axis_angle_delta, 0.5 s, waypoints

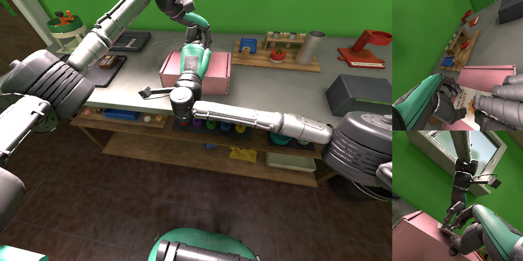R 631 108 102, 83 -1 -55, 55 0 83, 22, tips 15 26 124, 23 63 126, 6 64 125, -10 39 63, -21 39 58. L 711 108 90, 0 0 -100, -71 70 0, 34, tips 15 -22 125, 24 -71 125, 6 -71 125, -10 -40 66, -21 -39 60. Base. Head 10 41. Camera 176 15 362, 58 13 -80, 17 -98 -4

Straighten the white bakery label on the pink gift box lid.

right position: -1.2 0.0 0.7; rotation: 0.12 -0.99 -0.02 0.5; gripper: 1.8; thumb: 0.0 0.4 0.1; index: 0.0 0.0 0.0; middle: 0.0 0.0 0.0; ring: 0.0 0.1 0.2; little: 0.0 0.0 0.1
left position: 0.0 0.1 -0.5; rotation: 0.68 0.73 0.06 0.2; gripper: 3.3; thumb: -0.1 -0.1 0.0; index: 0.0 0.0 0.0; middle: 0.0 0.0 0.0; ring: 0.0 0.0 0.0; little: 0.0 0.0 0.0
base: 0.0 0.0 0.0
